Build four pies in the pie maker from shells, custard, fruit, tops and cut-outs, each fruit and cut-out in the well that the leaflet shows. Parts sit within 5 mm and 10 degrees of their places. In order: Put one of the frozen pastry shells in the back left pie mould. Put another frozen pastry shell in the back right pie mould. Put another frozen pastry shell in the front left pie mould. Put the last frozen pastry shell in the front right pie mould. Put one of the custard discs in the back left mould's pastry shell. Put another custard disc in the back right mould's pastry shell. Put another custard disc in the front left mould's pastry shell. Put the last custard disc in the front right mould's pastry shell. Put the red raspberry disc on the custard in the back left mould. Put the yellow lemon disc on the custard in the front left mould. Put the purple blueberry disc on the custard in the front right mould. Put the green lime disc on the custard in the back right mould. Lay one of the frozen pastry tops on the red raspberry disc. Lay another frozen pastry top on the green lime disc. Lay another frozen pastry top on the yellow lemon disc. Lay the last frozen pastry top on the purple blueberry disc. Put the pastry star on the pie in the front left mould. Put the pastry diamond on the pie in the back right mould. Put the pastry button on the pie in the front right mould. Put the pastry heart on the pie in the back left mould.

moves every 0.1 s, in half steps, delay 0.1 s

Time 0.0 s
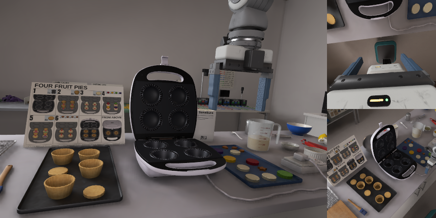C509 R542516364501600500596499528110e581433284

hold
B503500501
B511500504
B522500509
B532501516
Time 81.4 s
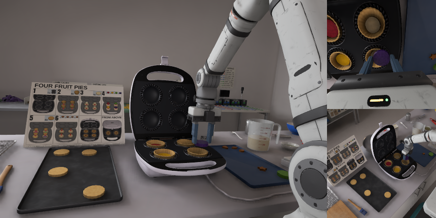C509 R538558435500600501595499531049e557444365

R490512485
hold
hold
hold
R498508501
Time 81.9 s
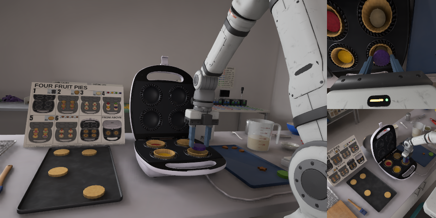C509 R536559432500600500595500531049e556443363

R496516502
R496518500
R498514501500500500511
hold
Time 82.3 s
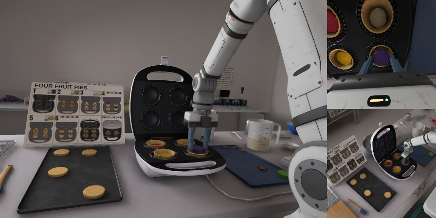C509 R535562432500600500595500531049e555444365

R500502500
hold
hold
hold
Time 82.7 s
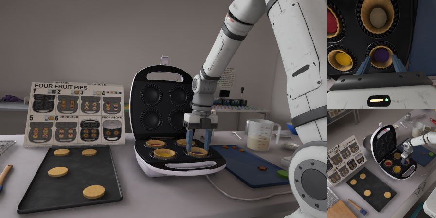C509 R535563432500600500595500531060e555444365

R512488498500498500500
R529476498500496500500
R563476498500488500500
R594488497500476500500
R619500498500458500500
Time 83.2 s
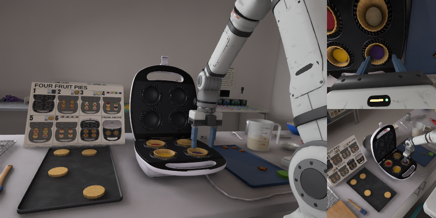C509 R541560432500600500594500535060e558442363

R628504497501444497500
R631508495501438497500
R631512495501436497500
R634512496500434500500
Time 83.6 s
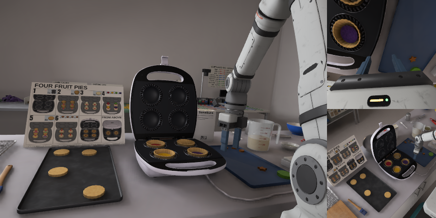C509 R567560432500600500575500566060e568441362

R634512496499432498500
R632514497501434497500
R629518495501436497500
R615526495501442497500
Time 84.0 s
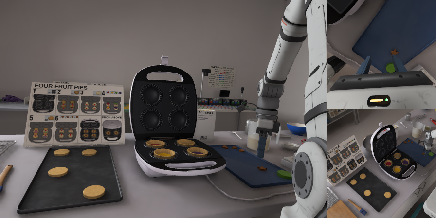C509 R594563431500600500536500593060e579443364

R597532498501452497500
R561536499501470497500
R531536499499484498500
R511522499
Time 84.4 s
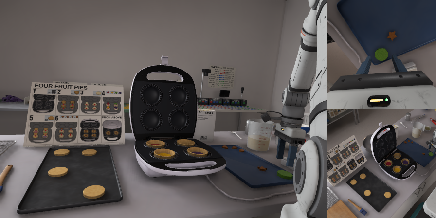C509 R614569431500600500503500600060e588447368

R503508501
R500500500502500499500
hold
hold
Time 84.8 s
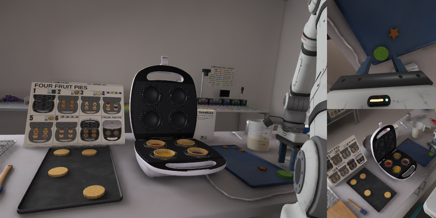C509 R615572431501600500500500600060e590449370

R498512501
R497526499498502501500
R497532499
R499528498
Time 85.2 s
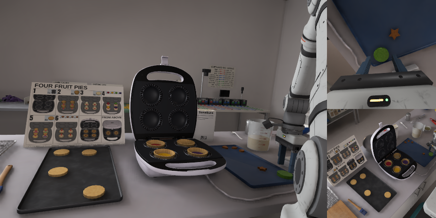C509 R615575431500600500501500600060e590450372

R499520498
R500512500
hold
R500500500
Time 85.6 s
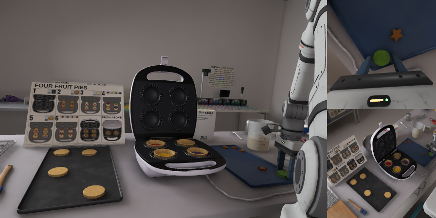C509 R615579430500600499501501600060e591452374

R500500500503500501486
hold
R500500500500500500500
R500500500
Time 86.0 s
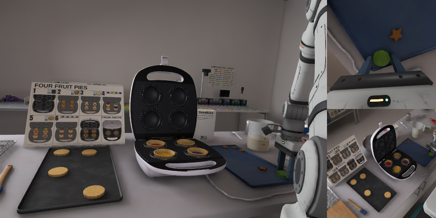C509 R615579431500600500501500600050e591452374

hold
R500500500500500500496
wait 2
R498478501
R490456503
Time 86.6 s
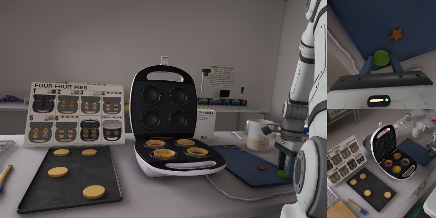C509 R615579430500600500501500600049e591452374

R464436510500504500500
R434432521500510500500
R405442530500518500500
R386460536498524501500
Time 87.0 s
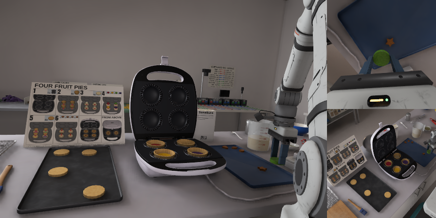C509 R605566434501600500506500600049e585447369

R376476539499528503500
R374484540499528503500
R373486538501530502500
R371488539501530502500
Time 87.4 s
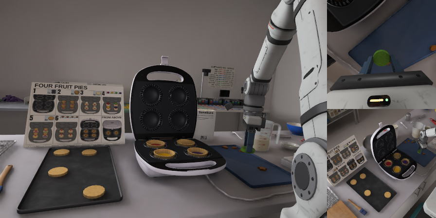C509 R580561441500600499526500597049e574445369

R371490539501530502500
R371490539498530501500
R372490541498530501500
R374492540501528502500
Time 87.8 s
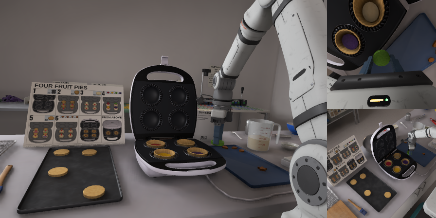C509 R553559449501600499546500589049e563447373

R386496536501524502500
R402498530501518502500
R432506521499510503500
R459512513501506502500
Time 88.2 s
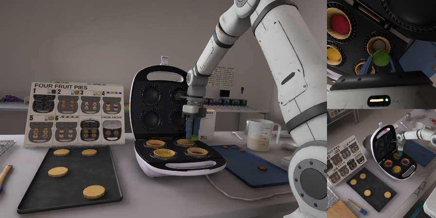C509 R530558456501600500560500580049e553452378

R482510505
R494504501500500500500
hold
hold
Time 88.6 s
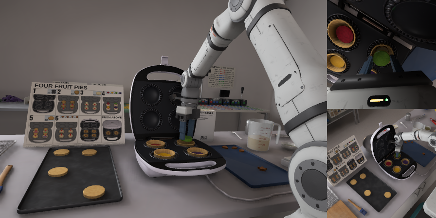C509 R527559457500600500561500579049e550454381

hold
hold
R501508502
R502516504
R502518504
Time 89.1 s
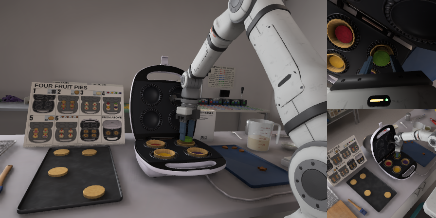C509 R527561457500600500561500579049e550455381

R501512502501500502511
R500506500
hold
hold
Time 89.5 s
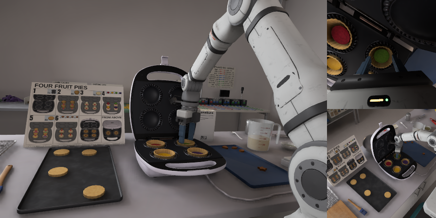C509 R527563457499600500561500579060e550456382

hold
hold
R496482497
R486466494502500499507
R457460487502504499500
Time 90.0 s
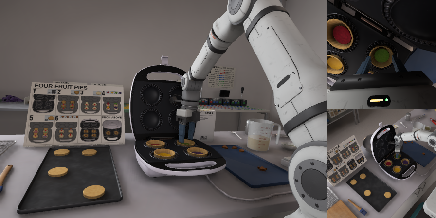C509 R526561457499600500561500579060e550455382

R425470479500506500500
R396486472500510500500
R383498467501514502500
R378508463502518504500
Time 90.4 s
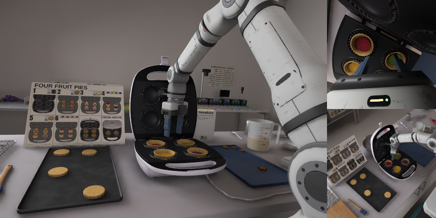C509 R510556452500600501565499576067e545454378

R379512465502518504500
R377516466501518502500
R376516471501520502500
R373516479502520504500
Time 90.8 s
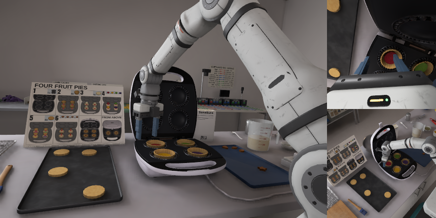C509 R484558445499600502575499566067e533457376

R374516488502520504500
R376518501502520504500
R376518514502518504500
R378518531502518504500
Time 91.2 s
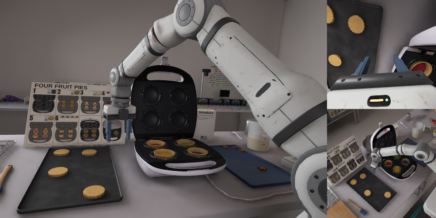C509 R458562443498600504584499555067e519466377

R384522542504518503500
R400530542503514501500
R421538535501510502500
R454540525
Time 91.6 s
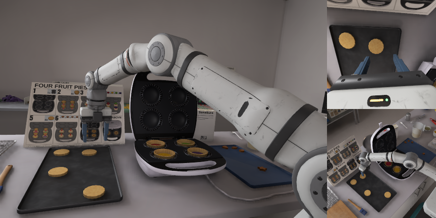C509 R435567450498600506589499545067e504488384

R480536513501502502500
R495520503
hold
hold
